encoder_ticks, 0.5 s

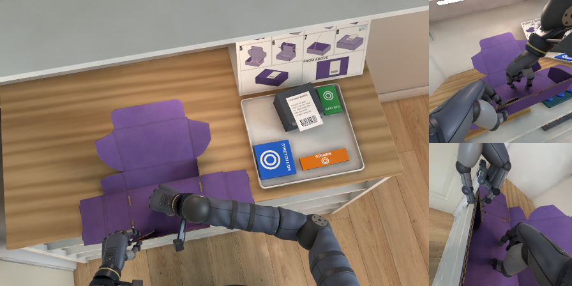R joints 52 8 -68 88 37 -66 9, 523 111 818, 13 -7 -99, 52 86 0, 17, tips 15 24 124, 15 69 125, 6 43 74, -10 40 66, -21 39 60. L joints -13 26 6 130 43 -59 15, 444 206 853, 22 -44 -87, -96 6 -27, 1, tips 16 -35 123, 16 -57 125, 6 -44 63, -10 -41 56, -22 -41 51. Torso joints 664. Base. Camera 253 39 2115, 31 -8 -95, -25 -97 1
2635,2135,1271,3045,2468,1303,2145,17,15,24,124,15,69,125,6,43,74,-10,40,66,-21,39,60,1904,2340,2112,3527,2532,1372,2217,1,16,-35,123,16,-57,125,6,-44,63,-10,-41,56,-22,-41,51,664,0,0,2048

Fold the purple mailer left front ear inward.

2625,2134,1266,3029,2463,1318,2144,20,22,26,124,14,77,126,6,43,74,-10,40,65,-21,39,60,1991,2419,2149,3371,2716,1370,2153,19,14,-22,123,16,-70,126,6,-43,70,-10,-40,63,-21,-40,54,664,0,0,2048
